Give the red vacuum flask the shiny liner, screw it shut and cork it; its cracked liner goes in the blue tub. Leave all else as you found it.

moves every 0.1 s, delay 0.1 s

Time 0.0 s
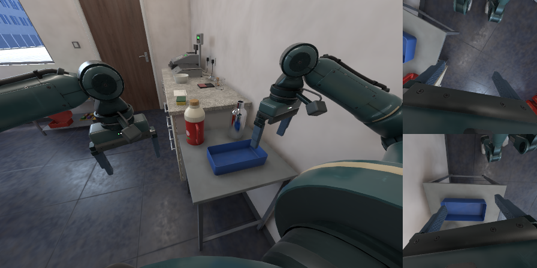C536 R552570330501600499413500450110e612547301 L454575312500600500413500450110e400531262 E470536

hold
B500501499
B501502497
B502504493
B504506490
B505508486
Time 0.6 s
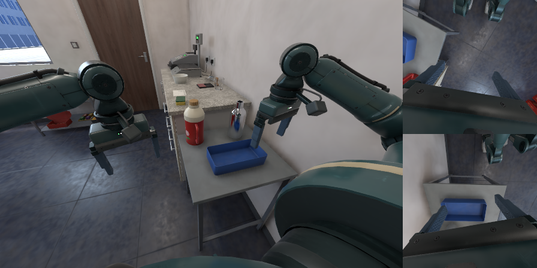C536 R552570330501600499413500450110e612547301 L454575312500600500413500450110e400531263 E470536

B506510483
B507513480
B508515477
B509516473
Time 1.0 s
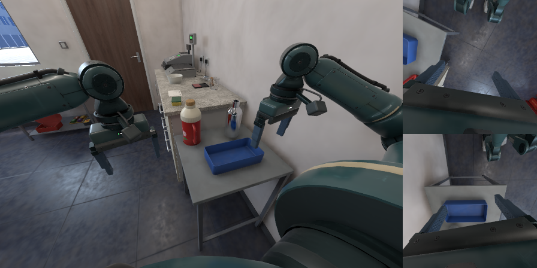C536 R552570330501600499413500450110e612547300 L454575312500600500413500450110e399531263 E470536

B510517470
B511519467
B513522464
B514524461
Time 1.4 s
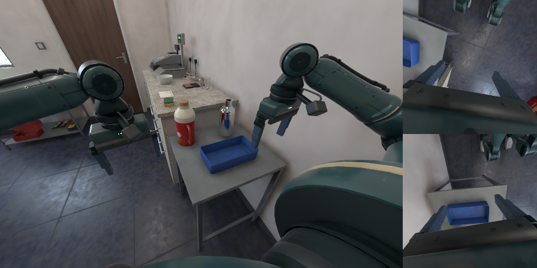C536 R552570330501600499413500450110e612547300 L454575312500600500413500450110e399531264 E470536

B515525459
B515526456
B516527453
B517529451
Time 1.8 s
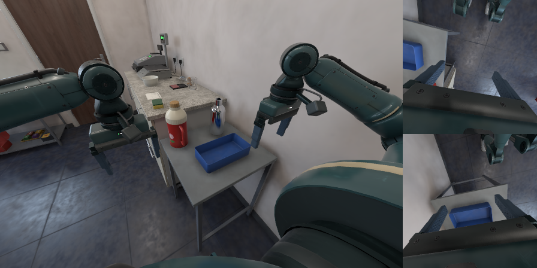C536 R552570330501600499413500450110e612547299 L454575312500600499413500450110e399531264 E470536

B519531449
B519532447
B520533445
B521534443
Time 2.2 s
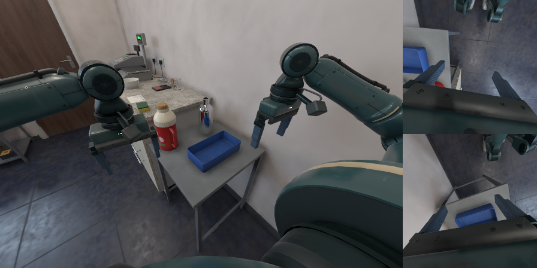C536 R552570330501600499413500450110e612547299 L454575312500600499413500450110e399531264 E470536

B522535441
B522535439
B522536438
B523537437
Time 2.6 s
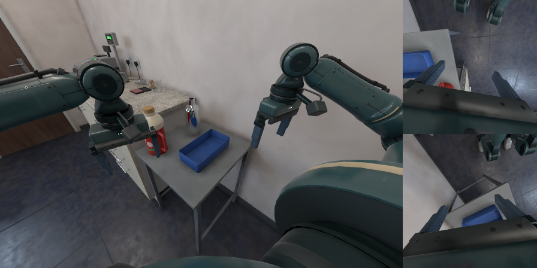C536 R552570330501600499413500450110e612547299 L454575312500600499413500450110e399531265 E470536

B523538435
B524539434
B524539434
B524539434
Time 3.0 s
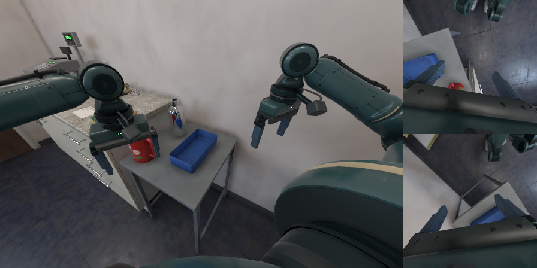C536 R552570330501600500413500450110e612547299 L454575312500600500413500450110e399531265 E470536

B525539433
B525540433
B525540433
B524539433
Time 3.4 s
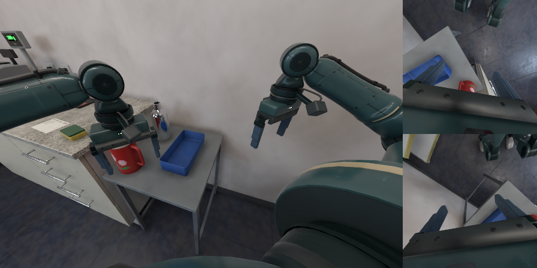C536 R552570330501600499413500450110e612547299 L454575312500600499413500450110e399531265 E470536

B524539433
B524539433
B524539434
B524538435
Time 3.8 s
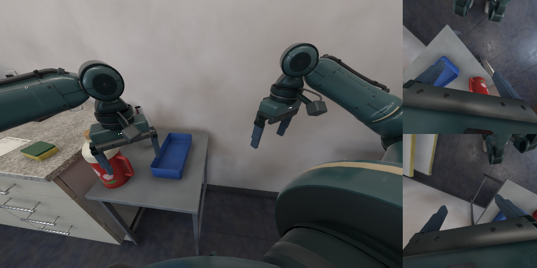C536 R552570330501600500413500450110e612547299 L454575312500600499413500450110e399531265 E470536

B524538436
B523537437
B522536439
B521535440
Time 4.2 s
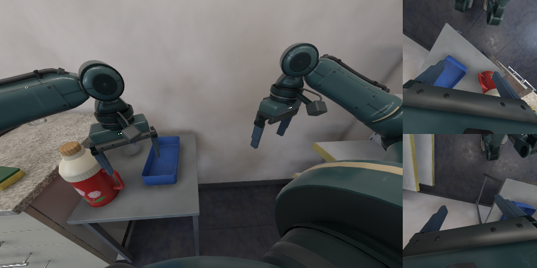C536 R552570330501600499413500450110e612547299 L454575312500600499413500450110e399531265 E470536

B521535442
B520534444
B520532445
B519531447
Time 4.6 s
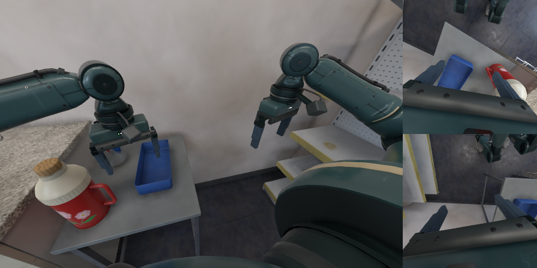C536 R552570330501600499413500450110e612547299 L454575312500600499413500450110e399531264 E470536

B518530449
B517529452
B516527455
B515525457
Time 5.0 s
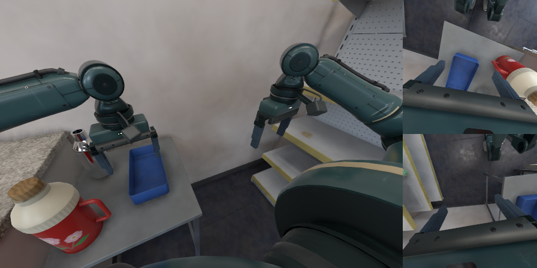C536 R552570330501600500413500450110e612547300 L454575312500600500413500450110e399531264 E470536

B514524460
B513523463
B512521465
B511519468
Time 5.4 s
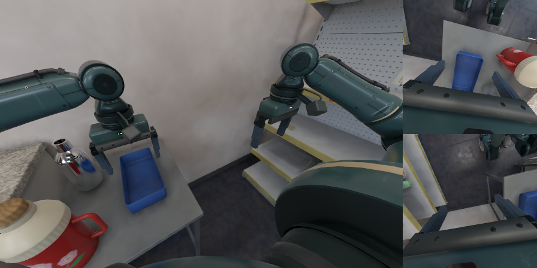C536 R552570330501600499413500450110e612547300 L454575312500600500413500450110e399531264 E470536

B510517471
B509515475
B508513478
B506511481
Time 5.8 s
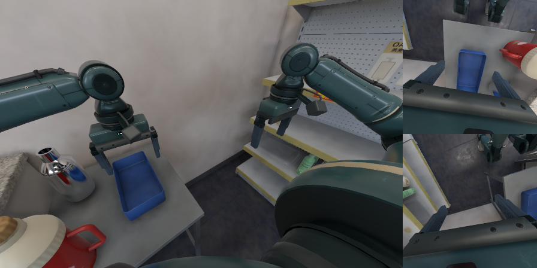C536 R552570330501600499413500450110e612547301 L454575312500600500413500450110e400531263 E470536

B505510484
B504508488
B503506491
B502503494
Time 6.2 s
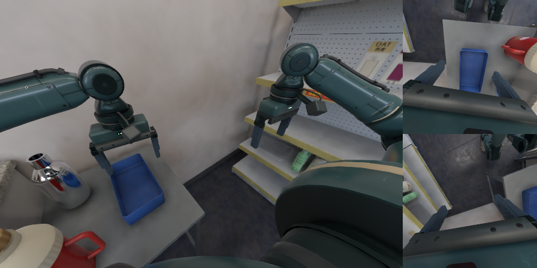C536 R552570330501600499413500450110e612547301 L454575312500600500413500450110e400531263 E470536

hold
hold
hold
hold
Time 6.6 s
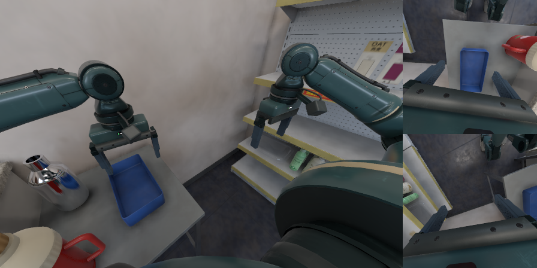C536 R552570330501600499413500450110e612547302 L454575312500600500413500450110e400531262 E470536

E508500
E531502
E564503
E597505
E620506
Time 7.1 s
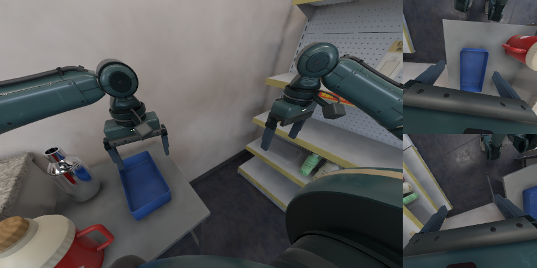C537 R567570321501600499407500464110e623547283 L468575318500600500407500464110e407531277 E479536

E628506
E620506
E596505
E561503
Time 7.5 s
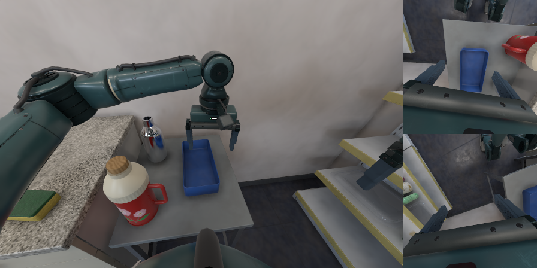C538 R605569274500600499401500516110e634546214 L518574322500600500401500516110e445530317 E509538

hold
hold
hold
hold
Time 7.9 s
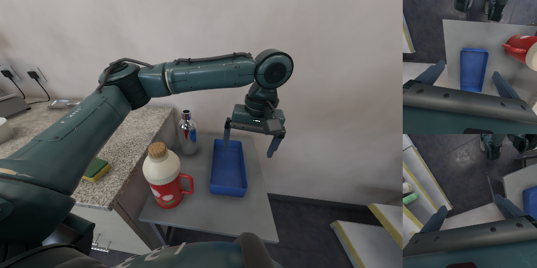C539 R611569258500600499405500531110e630546193 L533574318500600500405500531110e459530325 E518538

hold
hold
R494509498499503502500 L495499500500503500470
R486519496498507504500 L489499500500508500500
R478531494498512507500 L482498501500513500500
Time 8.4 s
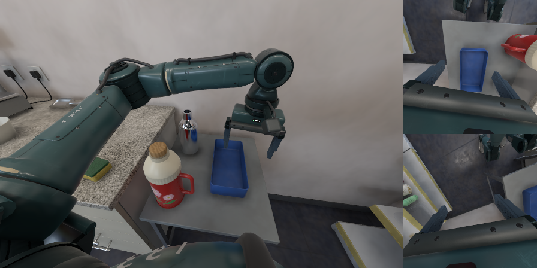C539 R609573257497600498406498535110e630548193 L531574318500600500407500536100e457530325 E518538

R472539493497515509500 L477497502500516500500
R470543492496516510500 L475497501500517500500
R469543492496516510500 L474497501500518500500
R469543492497516511500 L474497501500518500500
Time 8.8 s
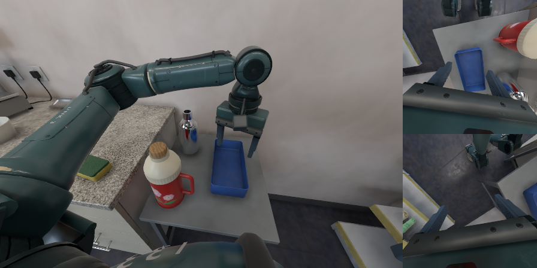C539 R596591253483598495418488556110e628560188 L520572318500600500419500558080e447531326 E518538

R469543492497517511500e486527483 L474497502500518501500
R469541494497517510500e487520484 L474497502500518501500
R468538497496516510500e490515488 L474497501500518500500
R467532502496516510500e494511496 L474497501500518500500
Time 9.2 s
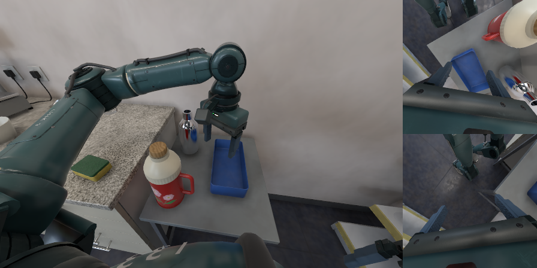C539 R582608251466594497437480575110e622569182 L509571319500600500438500578080e436533326 E518538

R466526506497516510460 L474497502500518501500e475496495
R464520512497516510460 L475497502500518501500e475496494
R463515517497517510460e505507517 L475497501500518500500e475500494
R463509523497517510460e500523523 L474497501500518500500e475503494
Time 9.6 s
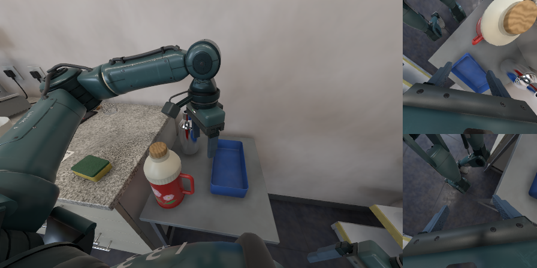C539 R566618255453588502461477589091e623572186 L498570320500600500461500592080e425532323 E518538

R461503528497517510500e491541526 L474497502500518500500e474498491
R459498532497516510500e483549532 L474497502500518500500e474494489
R458495535497516510500e477549535 L474497501500518501500e475497488
R458494536497517510500e474545536 L474497501500518501500
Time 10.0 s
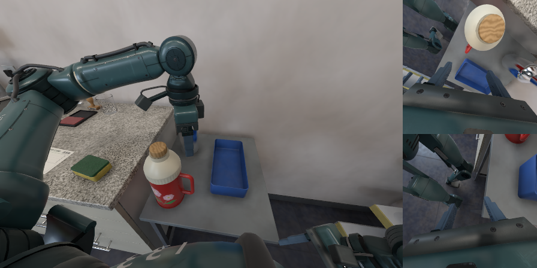C539 R549618268442581510487478597060e617591199 L487569320500600500487500599080e414532319 E518538

R459494536497517511500e471540535 L474497502500518500500
R459493536497517511500e469535533 L474497502500518500500
R459493536496517510500e466531532 L475497501500517500500
R459494535496516510500e463527530 L477497501500516500500
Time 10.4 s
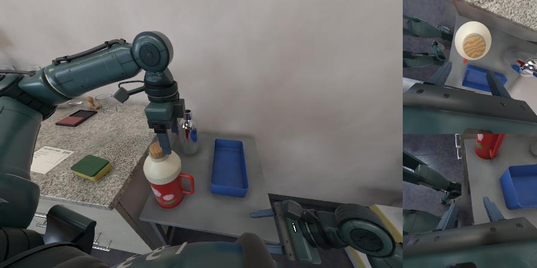C539 R530615284434572522514483598060e603607215 L476567321501600500514499599080e404534314 E518538

R460494536497516510500 L479498501500515501500
R460494536497517510500 L484498501500511501500
R461494536497517510500 L490499500500507500500
R463495533497516509500 L495500500
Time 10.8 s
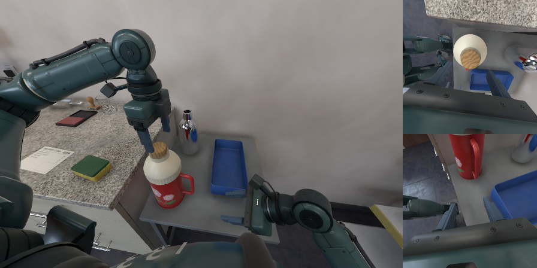C539 R513612300431563535539492592060e586616226 L469567321500600500530500595080e398535310 E518538

R467496530497514508500
R476497523498511507500e462510507
R485499515499507504500e466508500
R493500507500504502500e479505498
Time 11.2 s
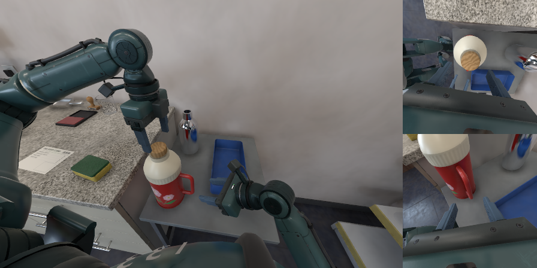C539 R502610310431558544554500584060e570620231 L468567321500600500531500595080e398535309 E518538

hold
hold
hold
hold
hold
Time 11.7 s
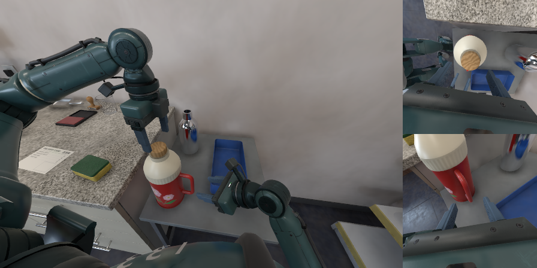C539 R501610310431557545555500584060e568620230 L468566321500600500531500595080e398535310 E518538

R492504505499499500480 L497506501500500500496
R482508510499498500500 L494513502
R475511514500497500500 L494521501
R474513515501497500500 L498525500
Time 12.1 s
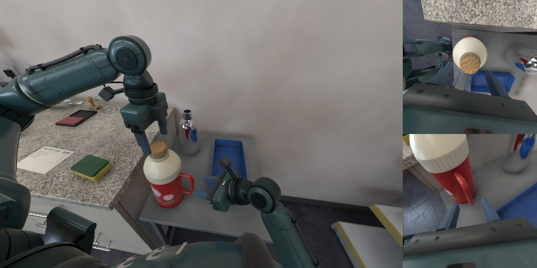C539 R495613314430558543552500585042e564620234 L467571322500600500531500595076e396538308 E518538

R477513513500498500500 L500521500
R482511510 L500514500
R486510508 L500507500
R489509507
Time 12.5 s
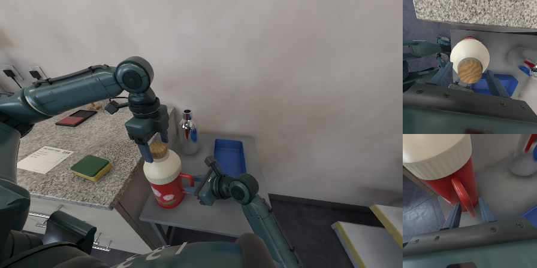C539 R486618319429558541551500586040e558620237 L467578322500600500531500595076e395540307 E518538

hold
R498501501
hold
R500500500500500500460
hold
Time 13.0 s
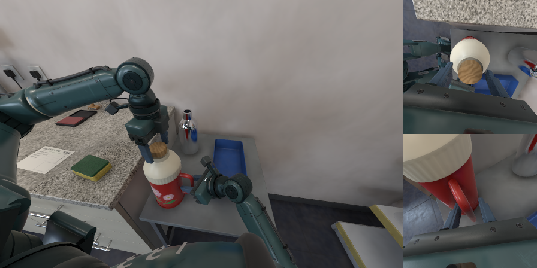C539 R484619320429558541551500586040e557619238 L467578321500600500531500595076e395540307 E518538

hold
hold
hold
hold
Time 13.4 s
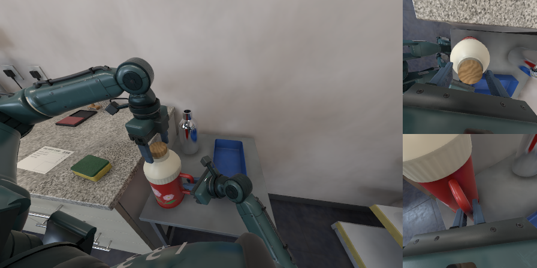C539 R485619320429558542551500586014e557619238 L467578321500600500531500595076e395540307 E518538

hold
hold
L500500500500501500460
L500500500500501500460
L500500500500500500465
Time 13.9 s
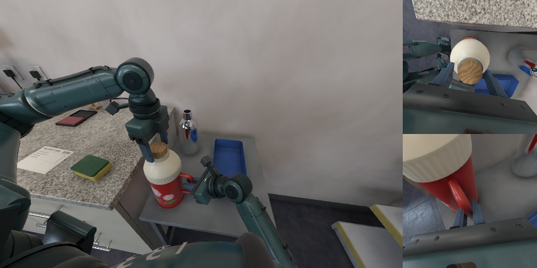C539 R485619320430558542551500586013e557619238 L467578322500600500532500595061e395540307 E518538

hold
hold
hold
L500497500
L500492500
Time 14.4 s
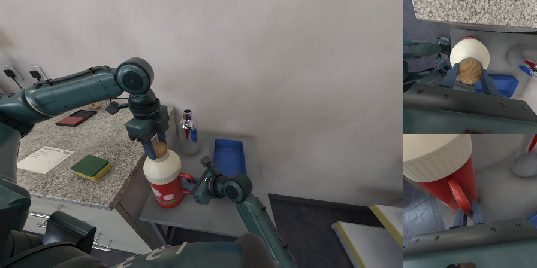C539 R485619320430558542551500586013e557619238 L467578322500600500531500595049e395540307 E518538

L500485500
L500481500
L500483500
hold
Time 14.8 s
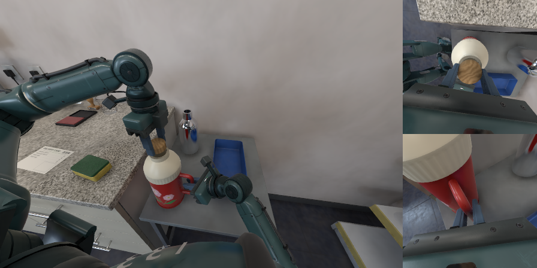C539 R484618320429557542551500586013e557619238 L467573321500600500531500595049e396539308 E518538

hold
hold
L499494500500522500500e501497500
L499493500500545500500e501497500
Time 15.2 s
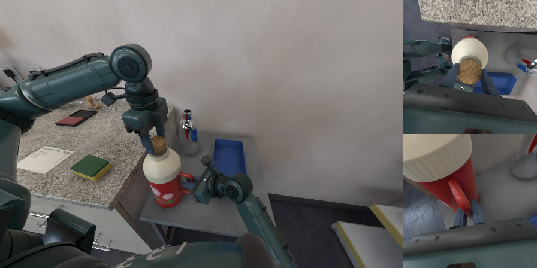C539 R484618320429556542551500586013e557619238 L467572321500600500534500594049e396538308 E518538

L499493500501554501500e501499501
R502505499 L500493500501555501500e501501502
L500493500500556501500e503501503
L499493500500556501500e502500502
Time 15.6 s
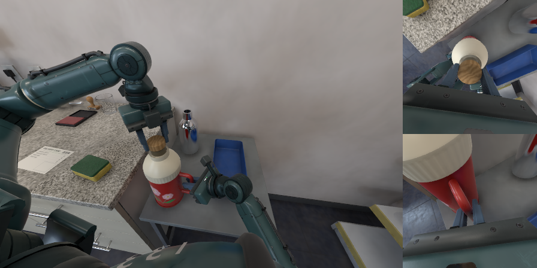C539 R484618320429556542551500586013e557619237 L467571321500600500590500543049e397539309 E518538

L499493500500556500500
L499493500501556500500
L499493500501556501500e501498501
L499493500501555501500e500492499
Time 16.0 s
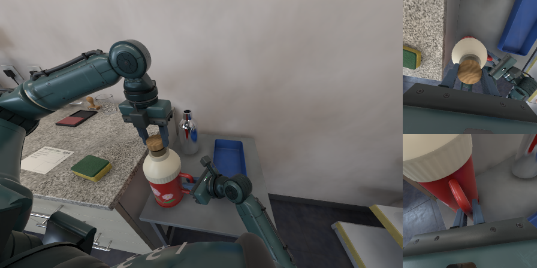C539 R484619320429557542551499586013e557619237 L467570322501600500593499464049e397540309 E518538

L499494499500555501500e501495500
L500497499500551501500e500501501
L500500500500533500500
hold
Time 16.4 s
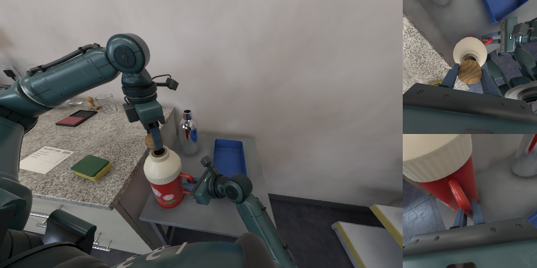C539 R485619320430558542551500586013e557619238 L467568321500600500543500410049e397539309 E518538

hold
hold
L500493500
L499485501
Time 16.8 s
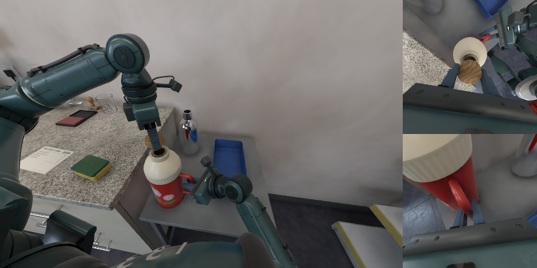C539 R485619320430558542551500586013e557619238 L466568321500600500539500408049e397539309 E518538

L493483507500496501500
L484487514499491501500
L474494523500486500500
L467502530500483500500
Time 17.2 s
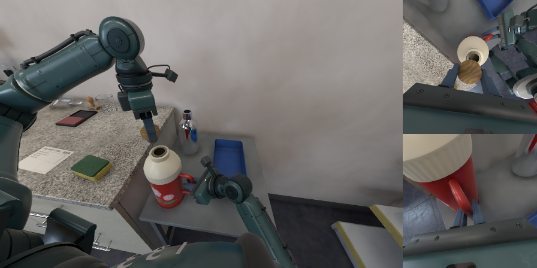C539 R485619320430558542551500586013e557619238 L462562326500600500547500412049e395538307 E518538

L464510532500482500500
L465516531500482500500
L467522528501482501500
L469527527501481501500
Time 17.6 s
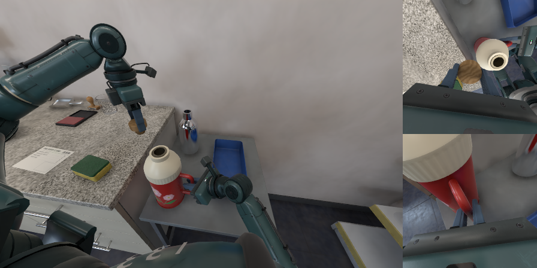C539 R485619320430558542551500586013e557619238 L447567339500600499569499428049e389542301 E518538

L472531526501481500500
L474533523500482500500
L479533518500484500500
L485530513501487500500
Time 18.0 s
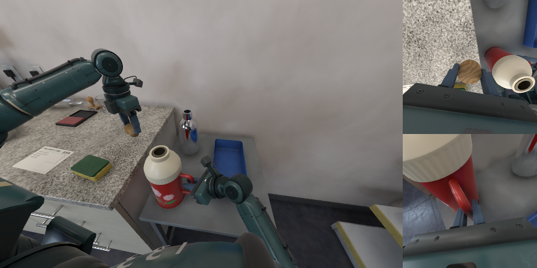C539 R485619320430558542551500586013e557619238 L435580349500600499586500449049e385545297 E518538

L491523508501491501500e496502496
L496517504500495500500e497500497
L499513501500498500500
L500511500
